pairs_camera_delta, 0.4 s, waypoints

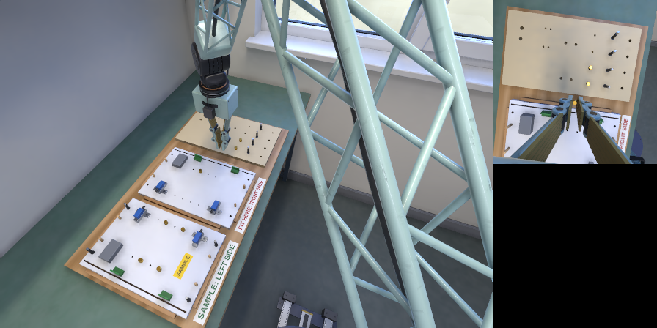R -94 -80 903, 0 62 79, 93 29 -24, 10. Camera 750, 0 -63 -78

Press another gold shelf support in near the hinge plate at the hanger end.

position x=-82 y=+102 z=-82 rotation rx=-1.1 ry=-0.2 rz=+0.1 grip=-10
